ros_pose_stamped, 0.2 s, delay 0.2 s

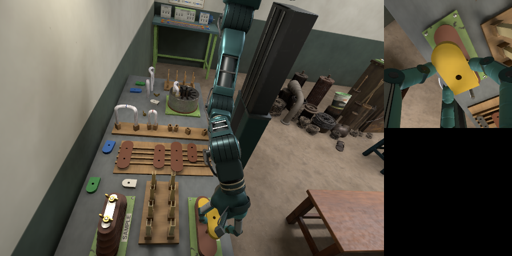R 110 553 151, 0 0 -100, 54 -84 0, 48, tips 0 -28 152, 36 21 153, -24 14 152. Base. Camera 284 804 699, -12 -76 -64, -99 2 16
pose: {position: {x: 0.1101, y: 0.5533, z: 0.1507}, orientation: {x: -0.960, y: -0.282, z: 0.000, w: 0.002}}
gripper: {position: 0.0483}
thumb: {thumb_x: 0.0000, thumb_y: -0.0275, thumb_z: 0.1522}
index: {index_x: 0.0365, index_y: 0.0210, index_z: 0.1528}
middle: {middle_x: -0.0240, middle_y: 0.0139, middle_z: 0.1523}
base: {forward: 0.0000, left: 0.0000, turn_left: 0.000}

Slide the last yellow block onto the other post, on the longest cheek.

pose: {position: {x: 0.1099, y: 0.5530, z: 0.1439}, orientation: {x: -0.959, y: -0.282, z: 0.000, w: 0.001}}
gripper: {position: 0.0333}
thumb: {thumb_x: 0.0000, thumb_y: -0.0263, thumb_z: 0.1517}
index: {index_x: 0.0295, index_y: 0.0171, index_z: 0.1513}
middle: {middle_x: -0.0227, middle_y: 0.0130, middle_z: 0.1517}
